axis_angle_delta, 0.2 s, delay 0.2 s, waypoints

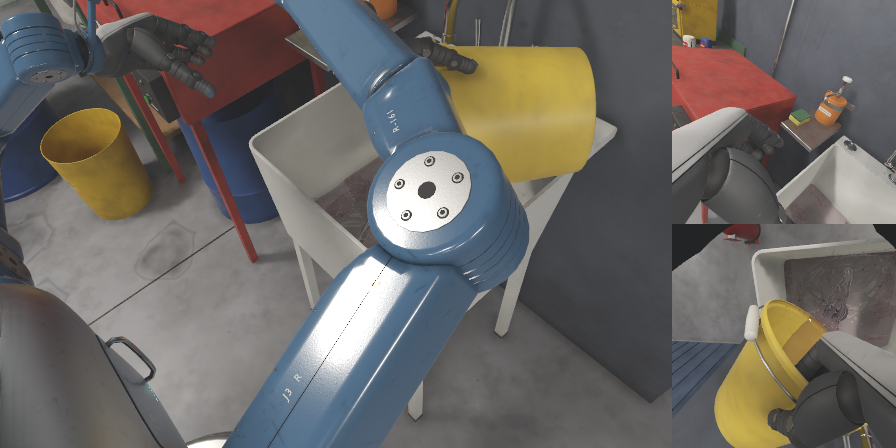R 813 51 1139, 76 -63 -14, -11 10 -99, 0, tips 23 53 176, 30 73 179, 6 70 176, -18 71 173, -38 82 154. L 563 440 1105, 65 -42 -63, -48 -87 8, 136, tips 21 15 175, 30 -148 177, 6 -149 178, -18 -150 173, -40 -147 146. Camera 284 -354 1630, 32 52 -79, 76 -64 -10

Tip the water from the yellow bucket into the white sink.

right position: -0.4 0.9 -0.1; rotation: -0.44 -0.62 0.64 4.3; thumb: -0.4 3.0 -1.2; index: -0.3 -2.7 -1.3; middle: 0.1 -0.9 -0.5; ring: 0.1 -0.6 -0.2; little: 0.0 0.0 0.0
left position: 0.0 0.0 0.0; rotation: 0.73 -0.68 0.06 0.1
